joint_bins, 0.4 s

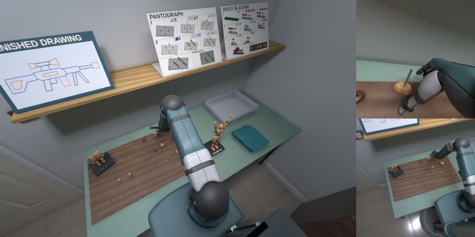R joints 6 66 92 -19 31, 692 -35 77, 17 30 -94, 86 -51 -1, 64, tips 15 -8 124, 15 99 126, 6 43 74. Torso joints 755. Base. Head -28 47. Camera 11 136 947, 61 -32 -73, -46 -89 0

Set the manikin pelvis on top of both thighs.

128 128 126 130 128 172 128 128 128 128 128 128 128 128 128 128 128 128 128 128 128
